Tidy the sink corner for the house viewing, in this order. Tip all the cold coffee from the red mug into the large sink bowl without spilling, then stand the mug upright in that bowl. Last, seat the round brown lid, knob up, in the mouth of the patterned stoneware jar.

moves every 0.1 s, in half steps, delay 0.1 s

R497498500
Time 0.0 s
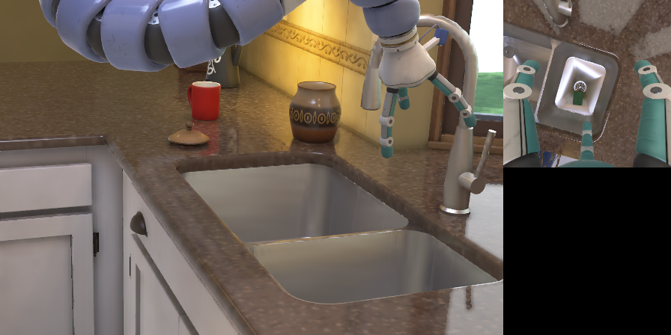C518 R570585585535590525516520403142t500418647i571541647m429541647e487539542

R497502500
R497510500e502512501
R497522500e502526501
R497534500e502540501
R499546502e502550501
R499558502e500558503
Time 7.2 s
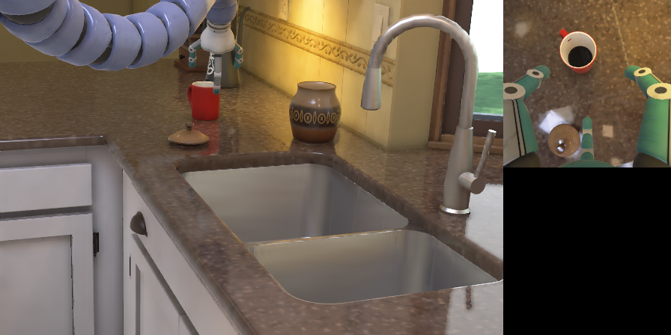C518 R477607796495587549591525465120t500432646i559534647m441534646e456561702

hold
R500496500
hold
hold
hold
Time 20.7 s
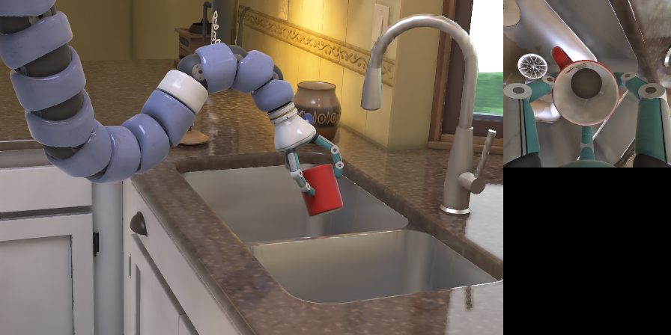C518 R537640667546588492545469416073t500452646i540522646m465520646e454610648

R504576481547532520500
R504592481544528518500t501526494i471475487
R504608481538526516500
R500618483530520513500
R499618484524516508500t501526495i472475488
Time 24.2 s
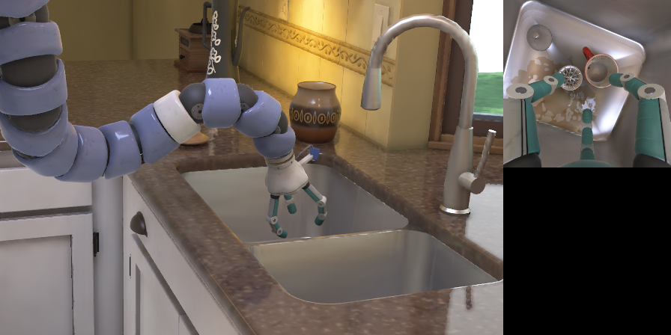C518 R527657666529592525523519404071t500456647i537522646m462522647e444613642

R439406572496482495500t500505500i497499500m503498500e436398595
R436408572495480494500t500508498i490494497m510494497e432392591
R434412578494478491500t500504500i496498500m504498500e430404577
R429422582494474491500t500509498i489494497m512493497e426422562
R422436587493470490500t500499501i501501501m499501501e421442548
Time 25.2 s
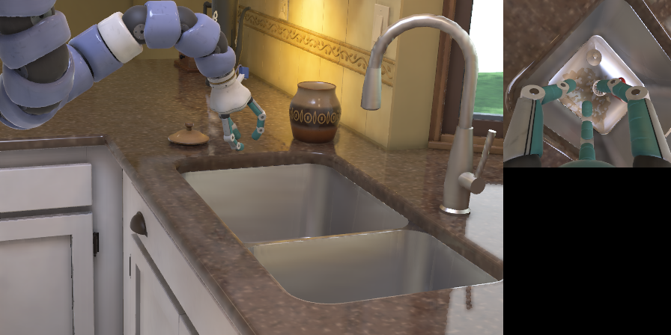C518 R496625702532590530562504422039t500471646i523513646m476513646e412582671

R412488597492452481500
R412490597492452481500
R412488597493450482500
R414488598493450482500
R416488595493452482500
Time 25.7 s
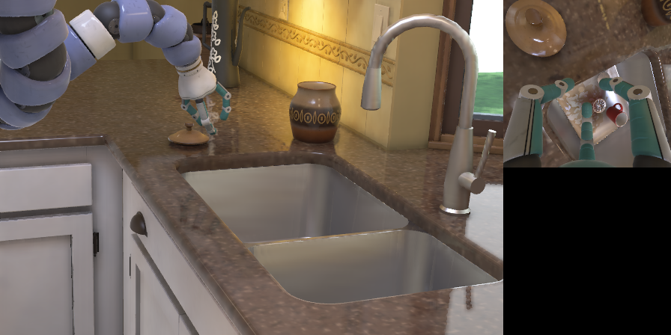C518 R478622725532588536586489450043t500470646i525515647m474515647e398583674

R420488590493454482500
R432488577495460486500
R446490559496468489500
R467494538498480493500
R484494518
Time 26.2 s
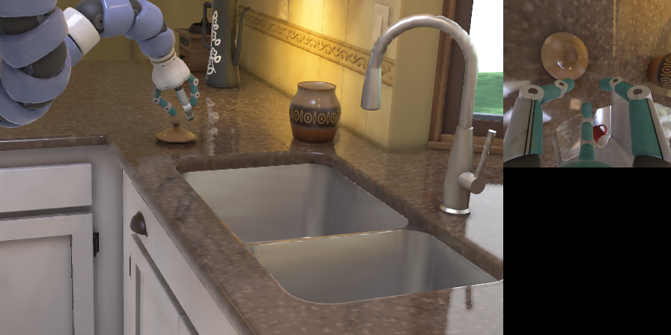C518 R461620744530586541595476481043t500470646i525515647m474515647e391583677

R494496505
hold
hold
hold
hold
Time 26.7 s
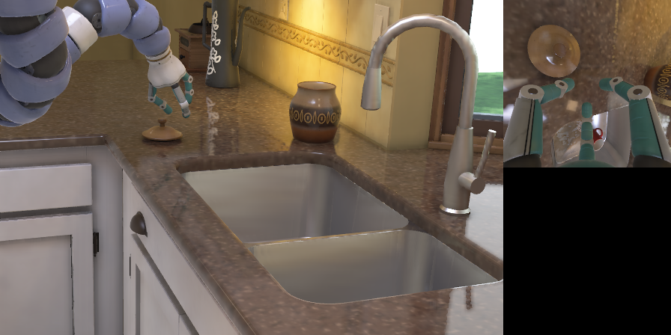C518 R459620746529586542596475485043t500470646i525515647m474515647e390583677

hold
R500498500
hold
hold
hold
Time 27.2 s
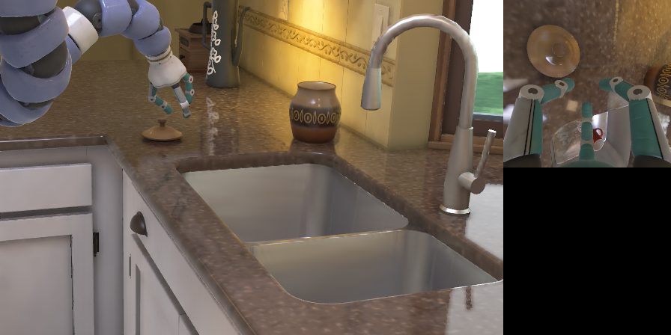C518 R459620746529586542596475485043t500470646i525515647m474515647e391583678

R481508508501500498500t500501500i499499500m502499500
R464516521504500498500t500504499i494497498m506497498
R441528536506498495500t500501500i500499500m501500500
R429536544506498495500i501500500m500501500
R436544549506498495500t500502499i497498499m504498499
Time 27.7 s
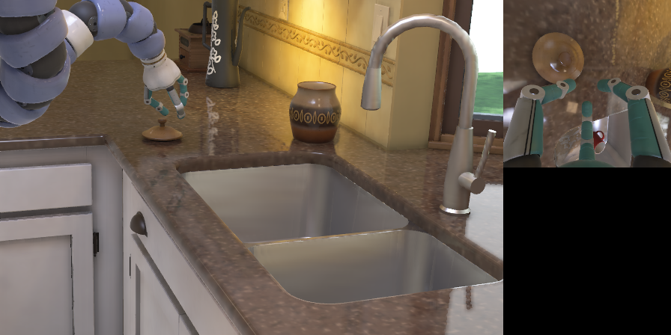C518 R455623749530585543595474485037t500472646i522513646m477513646e387585676

R456544545t500504500i498499500m502499500
R480538533504500498500t500503500i496498499m504497499
R494528521t500502501i500500501m500500501
R500516510t500503499i495497498m505497498
Rt500499501i501501501m499501501
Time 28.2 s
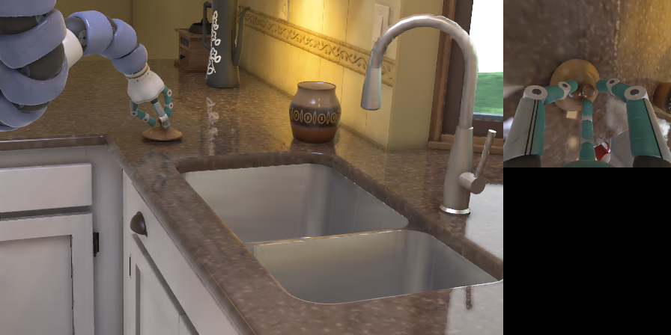C518 R447632759533583545595472484032t500475646i521512646m480512646e384590676

R501504498t500499501i501501501
Rt500502501i498499501m501499501
Rt500503501m502498501
Rt500504500i496498500
Rt500504500i496498500m503497500
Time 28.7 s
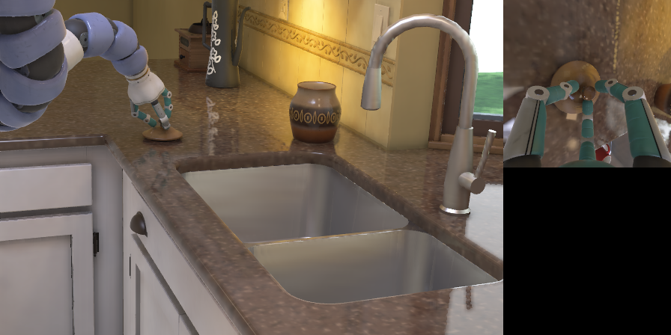C518 R447632759532583546595472484027t500478646i518511646m482511646e384591676

Rt500505500i496498500m504497500
Ri501501500m504497500
Rt500504500i501501500m503497500
Rt500504500m499499500
Rt500504500
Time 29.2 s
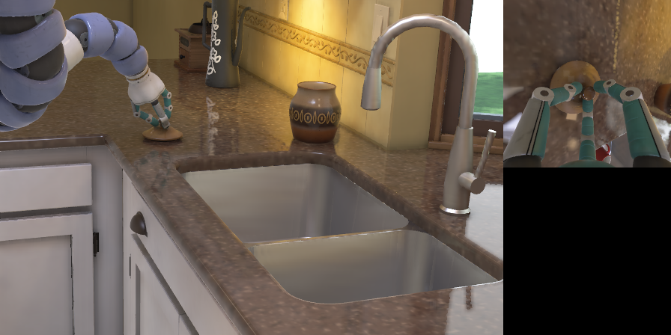C518 R447632759532583546595472484020t500483646i518510647m486509647e384591676

Rt500502499i496497498m504496498
Rt500506497i488493495m512491494
Rt500512493i482490490m519488489
Rt500513493i482490490m519488488
hold
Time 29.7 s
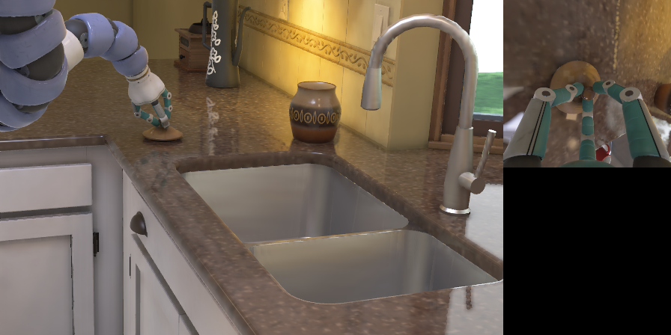C518 R447632759532583546595472484015t500486646i516509646m488508646e384591676

Rm517489489
hold
hold
R500482500
R504458501
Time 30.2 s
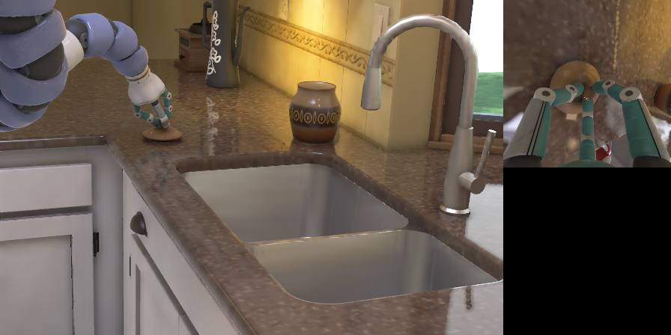C518 R447632759532583546595472484015t500486645i516509646m488508646e384591676

R517426500t500510495i485493492m515491491
R534404501500502500500t500508496i488494494m512492493
R559396502500504500500t500510496i486493493m514491492
R577402500497504500500t500511494i484492491m516490490e561438546
R590406500498506499500t500513493i482491490m518490489e575438544
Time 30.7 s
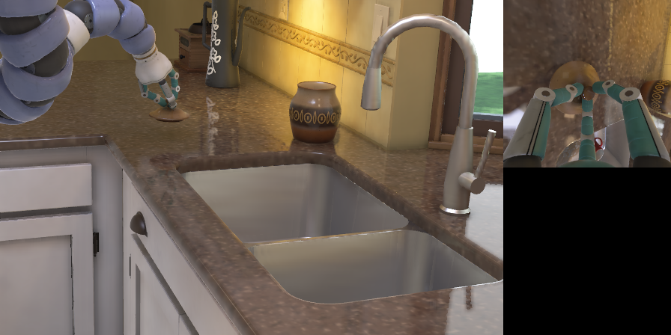C518 R452617759532583546595472483015t500485646i516509646m488508646e388583681

R593406500
R587412500500504500500
R582416501500504500500
R564432501500504500500
R546452499
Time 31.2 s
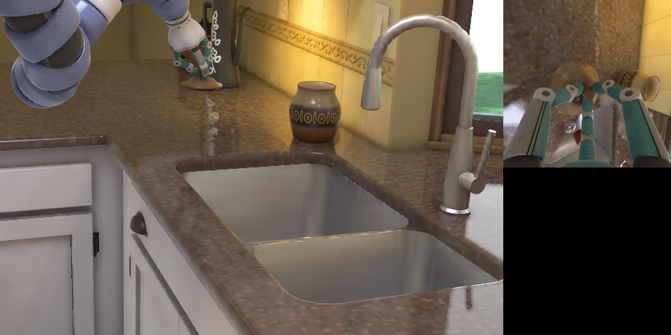C518 R473598760534583544594472480015t500486645i515509646m488508646e405570689

R526468499
hold
hold
hold
hold
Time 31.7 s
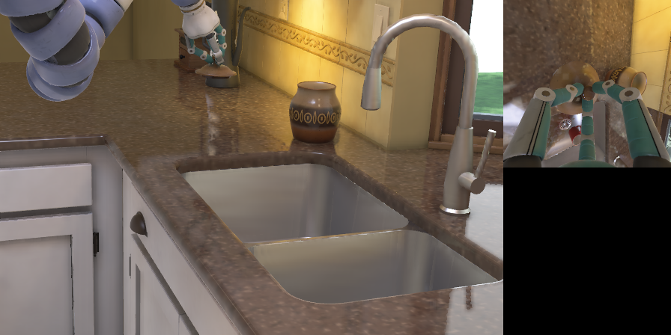C518 R479591760535583544594472479015t500486645i515509646m488508646e412566692

hold
hold
R496498499
hold
hold
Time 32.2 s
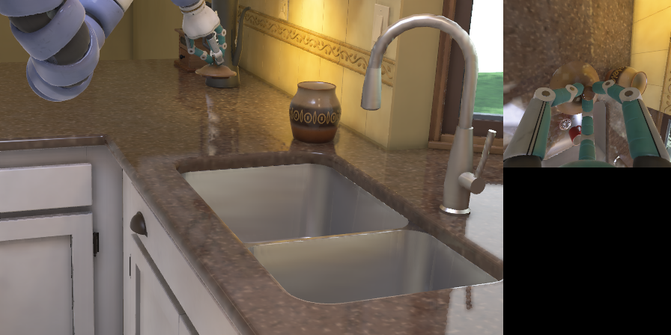C518 R479592760535583544594472479015t500486645i515509646m488508646e412566691

R518498503
R542496507
R576496512501498498500
R597496518503496500500
R613498520
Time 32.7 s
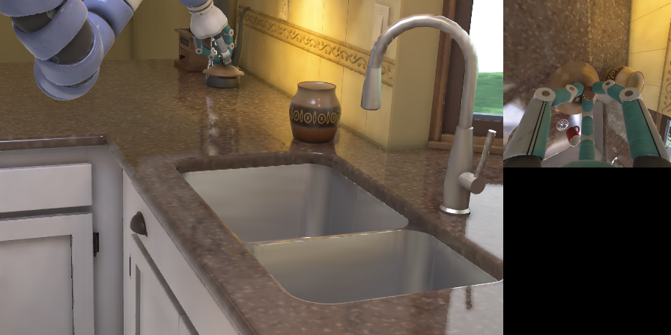C518 R486591761535583543594472479015t500486645i515509646m488508646e419566692

R622496521503496500500
R626492522504494498500
R626492522
R624496521503494500500
R624494521503494500500
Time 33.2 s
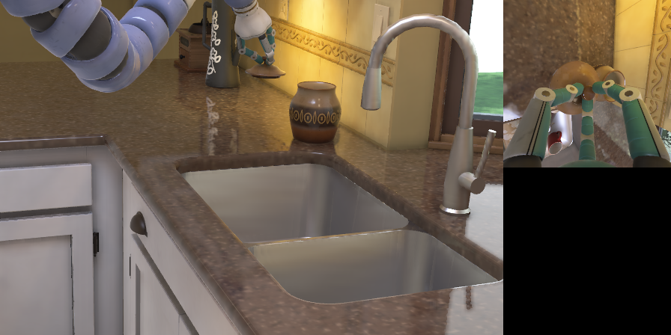C518 R513592767534583545594471482015t500486645i515509646m488508646e449563691

R618496519504494501500
R611496516504494501500
R584510511
R558526506
R526540502
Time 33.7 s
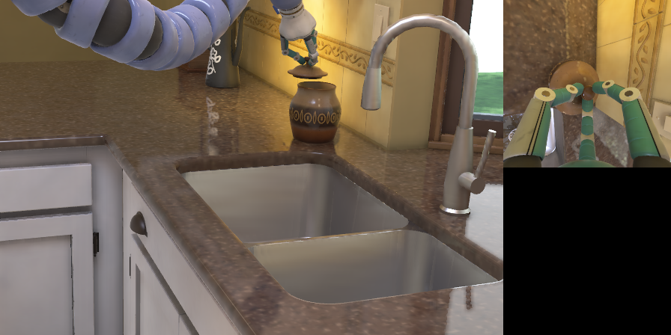C518 R539592772533582546595471485015t500486645i515509646m488508646e479554687

R509534502e516516489
R498524499
hold
R497498500
R497498500
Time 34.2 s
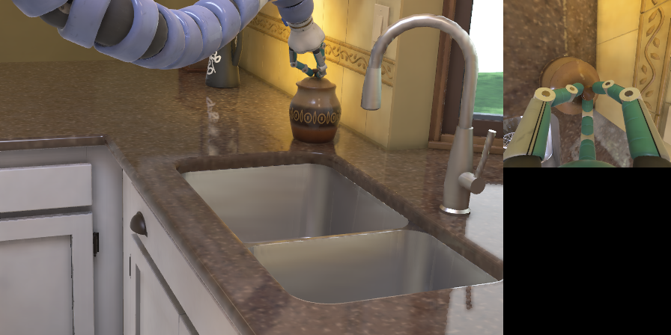C518 R543599772532582547595471485015t500486645i515509646m488508646e483556685

hold
Rt499511494i484493491m516490490
Rt500505498i493497497m507495497
Rt500499500i501500500m499500500
Rt500497500i502501500m498501500
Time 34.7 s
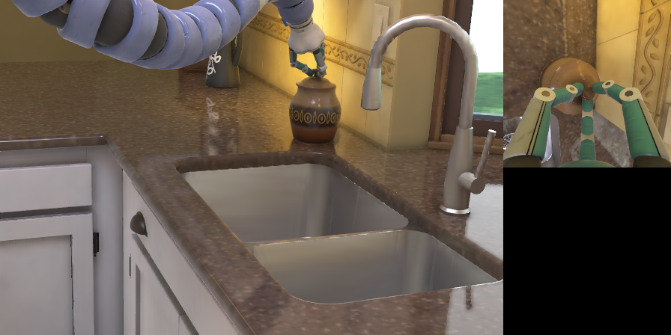C518 R543599772532582548595471485015t500486645i516509646m488508646e483557685

Rt500496500i504502500m496502500
Rt500490500i508505500m490505500
Rt500488501m488506501
Rt500488501i503502500m489506500
Rt500492501m491504500
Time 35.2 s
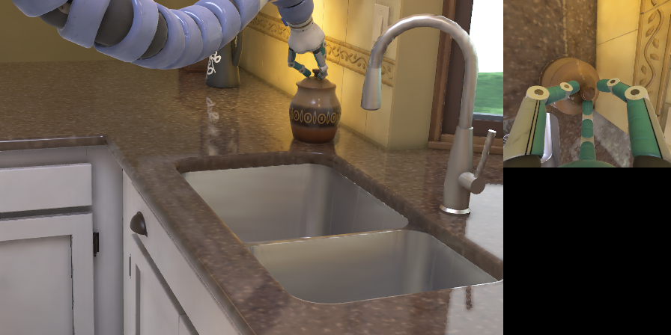C518 R543599772532582548595471485033t500476646i523513646m480512646e483556685

R495494496t500494501i500500501m494502501
R493484492t500504499i496497498m504496499
R490470487t500512497i489494496m514491496
R484458481t500518494i483490491m521488491
R476452469t500498501i504502502m498502502
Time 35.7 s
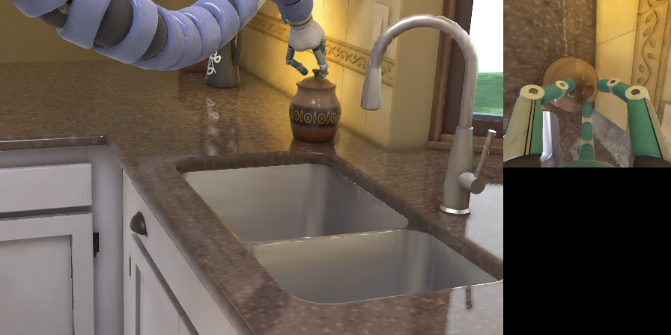C518 R542597771532582548595471485032t500474645i519511645m479512645e482556685

R465450456501500498500t500493503
R459462442e437514488
R452476431e422518487
R451490428498500499500
R452498434498500499500i501501500m499500500
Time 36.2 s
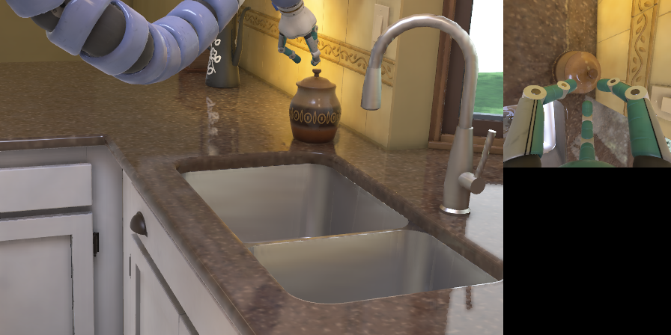C518 R535588761533581549594471485036t500473646i523513646m478513646e470559683

R461500446
R471500456
R480502470
hold
R495498494
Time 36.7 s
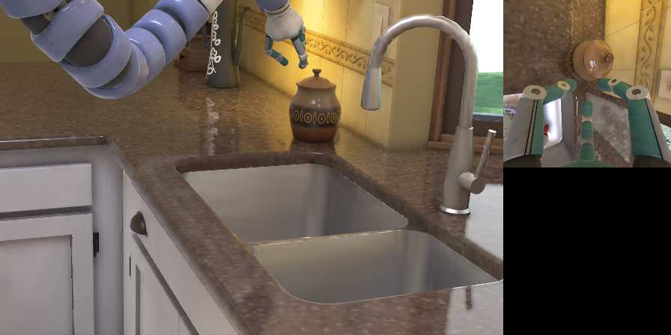C518 R527588750533580550594471485038t500473646i524514646m477513647e456563682

R496498499
hold
hold
hold
hold
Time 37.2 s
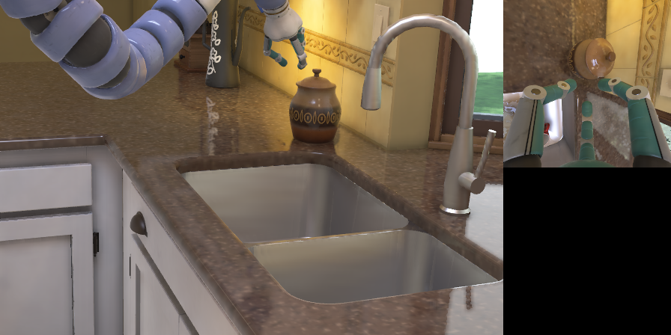C518 R527588749533581549594470485038t500473646i524514646m477513647e455563682

R498494499
hold
hold
hold
hold
